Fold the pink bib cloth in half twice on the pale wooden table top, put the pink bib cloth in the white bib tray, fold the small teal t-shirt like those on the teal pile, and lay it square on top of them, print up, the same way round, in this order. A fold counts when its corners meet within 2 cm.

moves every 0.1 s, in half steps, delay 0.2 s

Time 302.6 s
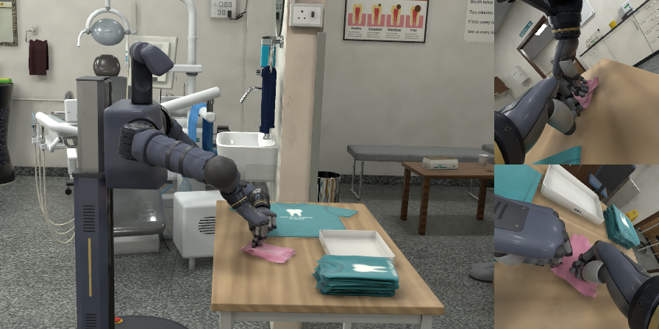C512 R514668746500600501594500465000t513560618i521547624m503543623r487547622l473549609e486594678 L518669758505579439494561579000t521456580i518458622m506456574r490460566l477461560e471641871

hold
hold
hold
hold
hold
hold
hold
hold
hold
hold
hold
hold
hold
hold
hold
hold
hold
hold
hold
hold
hold
hold
hold
hold
hold
hold
hold
hold
Li500502499
hold
hold
hold
hold
hold
hold
hold
Ri498484492
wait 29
Li501502499
hold
R500498500
R500494500 Li500501499
R499490502
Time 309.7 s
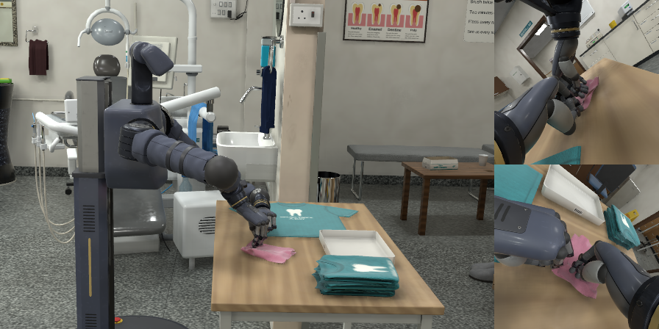C512 R515668747500600501594500465000t513560618i521547624m503543623r487547622l473549609e486594679 L518669758505579439494561579000t521456580i519459621m506456574r490460566l477461560e471641871

R499488502
R500486500 Li500501500
R501484498 Li500502499
R500484496
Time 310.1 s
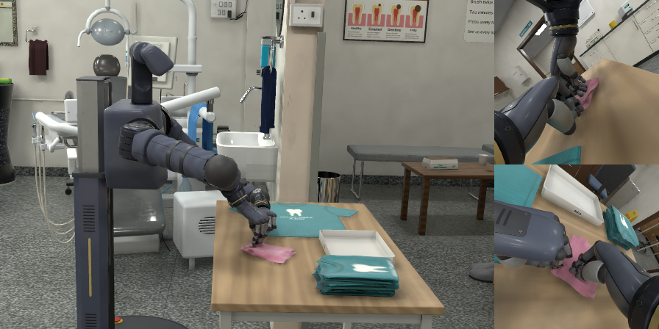C512 R514665747500600501594500465000t513560618i521547624m503543623r487547622l473549609e486593678 L518669758505579439494561579000t521456580i519459621m506456574r490460566l477461560e471641871

R498486495 Li500502499
R497490497t502485506i499502501m501507502r500504500l500503500
R499492497t501484507i500503500m500507502l500504500 Li500502499
Rt501484507i501502499
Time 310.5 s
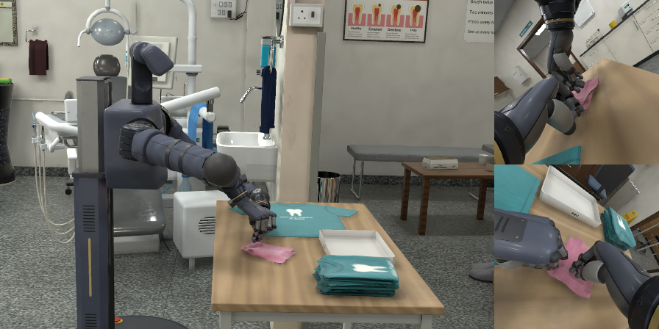C512 R514662746500600501594500465000t513560618i521547624m503543623r487547622l473549609e485591677 L518669758505579439494561579000t521456580i519460621m506456574r490460566l477461560e471641871

Rt500490504i501499498
R500500500t499487504i501500500
Rt498483505i501502502m499508504
Rt498488503i501500501m499507503
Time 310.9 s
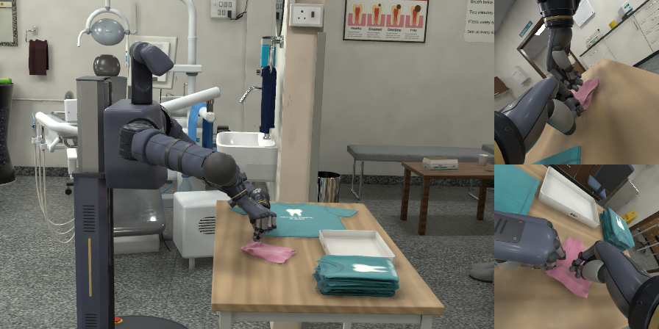C512 R514661746500600501594500465000t514559619i523549623m504543621r487551622l473553609e485591677 L518669758505579439494561579000t521456580i519461620m506456574r490460566l477461560e471641871

R498502499i501500501
R498504499t497489504m499508504
R496508500t497489504i501501501
R496512500t496489504m498508504e503502508
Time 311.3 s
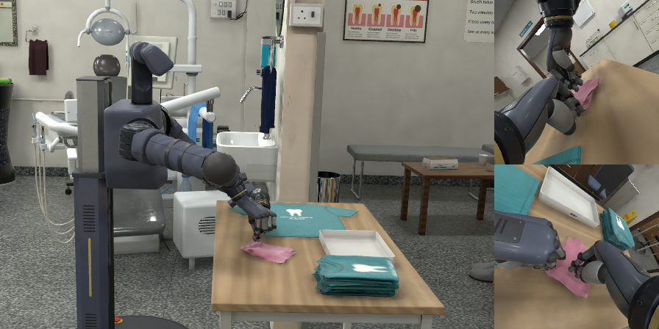C512 R514662746500600501594500465000t515557618i524548624m504542620r487551622l472553609e485591677 L518669758505579439494561579000t521456580i519461620m506456574r490460566l477461560e471641871

R496514500i501501500
R496516500
R496516500
R498514499t496489504
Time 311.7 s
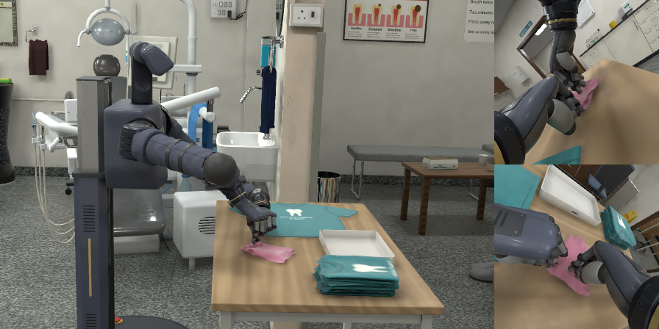C512 R513664746500600501594500465000t515557619i525548625m504543620r487551622l472553609e485592677 L518669758505579439494561579000t521456580i519461620m506456574r490460566l477461560e471641871

R500512500t497492504i500501500m499504504r500496500l500496500
R500510500t499505499i498494497m499501502 Li500502499
Rt501517491i496487493m500498500
Rt503521488i497486494m501496499
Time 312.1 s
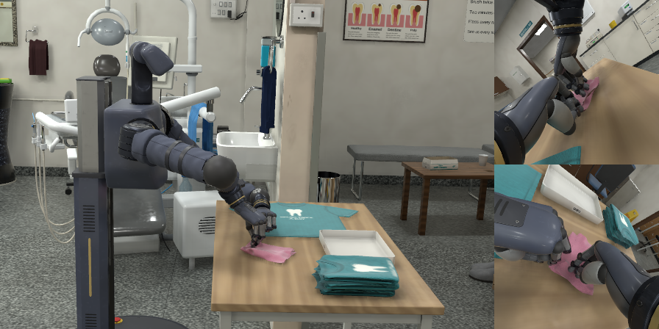C512 R513667746500600501594500465000t515557619i525548624m504543621r487549622l472551610e485594678 L518669758505579439494561579000t521456580i519461620m506456574r490460566l477461560e471641871

Ri498486493
hold
hold
Ri501486493
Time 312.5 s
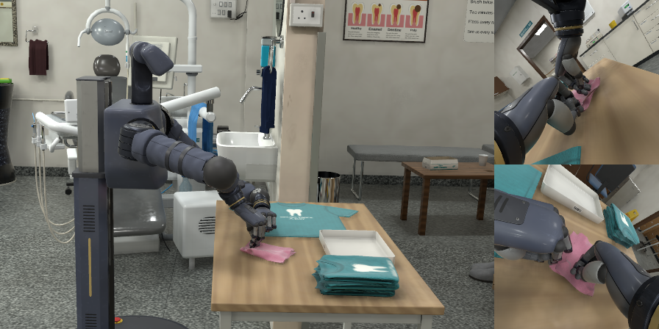C512 R513668746500600501594500465000t511559619i518545623m505540620r487547622l472549609e485594678 L518669758505579439494561579000t521456580i519461620m506456574r490460566l477461560e471641871

Rt507519488
hold
R499500502t507519488
R501500503
R502500505
R504500506
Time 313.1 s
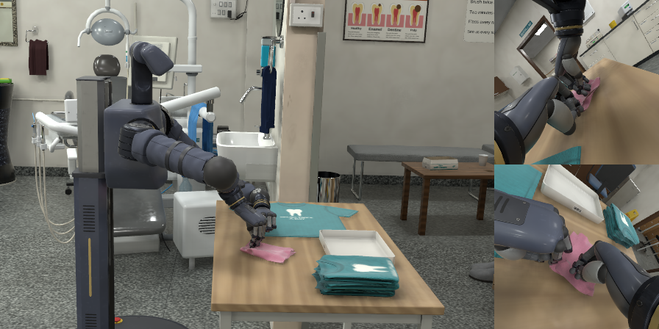C512 R513668746500600501594500465000t513559619i520546623m505540620r487547622l472549609e485594678 L518669758505579439494561579000t521456580i519461620m506456574r490460566l477461560e471641871

R504500506 Li500501500
R504500506
R506500507
R506500507
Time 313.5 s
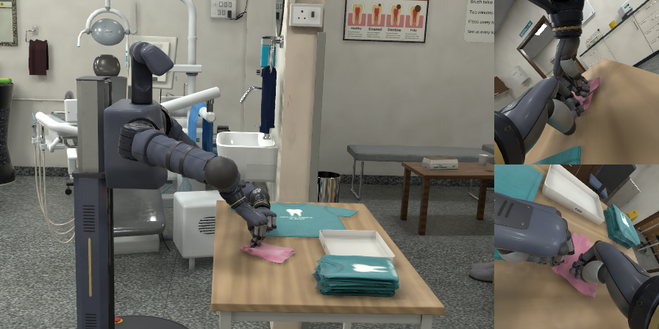C512 R514668747500600501594500465000t513559619i520546623m505540620r487547622l472549609e486595679 L518669758505579439494561579000t521456580i519461621m506456574r490460566l477461560e471641871

R504500506
Li500500499
R501500503 Li500499500
hold
